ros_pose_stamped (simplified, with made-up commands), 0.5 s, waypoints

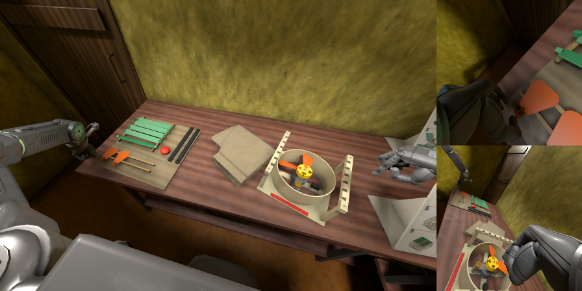R 417 -317 1083, 9 29 -95, 67 69 27, 0, tips 18 37 68, 14 40 105, 5 37 63, -9 34 55, -19 32 50. L 401 662 843, -3 -35 -93, -9 -93 36, 15, tips 14 -20 91, 14 -58 92, 6 -37 62, -8 -34 55, -18 -33 50. Base. Head 14 49. Camera 128 20 1413, 64 16 -75, 24 -97 0
right_pose: {position: {x: 0.4175, y: -0.3170, z: 1.0835}, orientation: {x: -0.363, y: -0.919, z: -0.151, w: 0.012}}
right_gripper: {position: 0.0000}
right_thumb: {thumb_x: 0.0181, thumb_y: 0.0373, thumb_z: 0.0676}
right_index: {index_x: 0.0144, index_y: 0.0405, index_z: 0.1047}
right_middle: {middle_x: 0.0053, middle_y: 0.0366, middle_z: 0.0628}
right_ring: {ring_x: -0.0086, ring_y: 0.0337, ring_z: 0.0553}
right_little: {little_x: -0.0188, little_y: 0.0324, little_z: 0.0500}
left_pose: {position: {x: 0.4010, y: 0.6619, z: 0.8432}, orientation: {x: 0.982, y: -0.049, z: -0.009, w: 0.181}}
left_gripper: {position: 0.0145}
left_thumb: {thumb_x: 0.0142, thumb_y: -0.0204, thumb_z: 0.0908}
left_index: {index_x: 0.0140, index_y: -0.0582, index_z: 0.0918}
left_middle: {middle_x: 0.0056, middle_y: -0.0369, middle_z: 0.0618}
left_ring: {ring_x: -0.0080, ring_y: -0.0340, ring_z: 0.0554}
left_little: {little_x: -0.0182, little_y: -0.0328, little_z: 0.0501}
base: {forward: 0.0000, left: 0.0000, turn_left: 0.000}
head: {pan: 0.247, tilt: 0.850}

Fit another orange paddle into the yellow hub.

right_pose: {position: {x: 0.4176, y: -0.3169, z: 1.0834}, orientation: {x: -0.363, y: -0.919, z: -0.152, w: 0.012}}
right_thumb: {thumb_x: 0.0182, thumb_y: 0.0375, thumb_z: 0.0685}
right_index: {index_x: 0.0143, index_y: 0.0405, index_z: 0.1050}
right_middle: {middle_x: 0.0054, middle_y: 0.0367, middle_z: 0.0632}
right_ring: {ring_x: -0.0085, ring_y: 0.0336, ring_z: 0.0560}
right_little: {little_x: -0.0191, little_y: 0.0325, little_z: 0.0506}
left_pose: {position: {x: 0.4011, y: 0.6535, z: 0.8227}, orientation: {x: 0.982, y: -0.049, z: -0.008, w: 0.181}}
left_gripper: {position: 0.0149}
left_thumb: {thumb_x: 0.0143, thumb_y: -0.0203, thumb_z: 0.0908}
left_index: {index_x: 0.0143, index_y: -0.0589, index_z: 0.0918}
left_middle: {middle_x: 0.0056, middle_y: -0.0369, middle_z: 0.0619}
left_ring: {ring_x: -0.0080, ring_y: -0.0341, ring_z: 0.0554}
left_little: {little_x: -0.0181, little_y: -0.0328, little_z: 0.0502}
base: {forward: -0.0001, left: 0.0001, turn_left: 0.000}
